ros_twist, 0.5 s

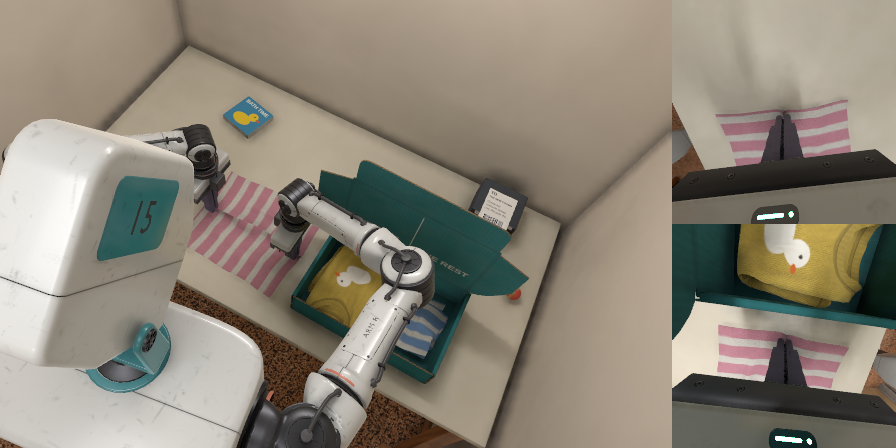R 487 -73 20, 0 0 -100, -98 17 0, 2. L 531 161 20, 0 0 -100, 98 -18 0, 2. Base. Camera -26 -229 1179, 47 6 -88, 33 -94 11

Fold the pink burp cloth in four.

right_twist: {linear: {x: 0.005, y: -0.001, z: 0.091}, angular: {x: 0.00, y: 0.00, z: 0.00}}
right_gripper: {position: 0.000}
left_twist: {linear: {x: 0.002, y: 0.000, z: 0.091}, angular: {x: 0.01, y: 0.01, z: 0.00}}
left_gripper: {position: 0.000}
cmd_vel: {linear: {x: 0.000, y: 0.000}, angular: {z: 0.000}}
